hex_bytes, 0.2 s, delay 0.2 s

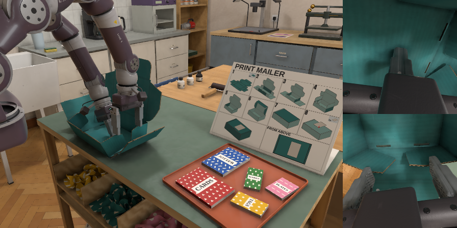R -160 430 853, -5 100 -8, 63 9 77, 93. L -227 509 924, 31 90 -30, 63 -43 -65, 0. Base. Camera 524, -1 41 91, 100 2 0

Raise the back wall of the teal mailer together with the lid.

81D8218147CD8008490F47FC8007FE800800800FFF800800800
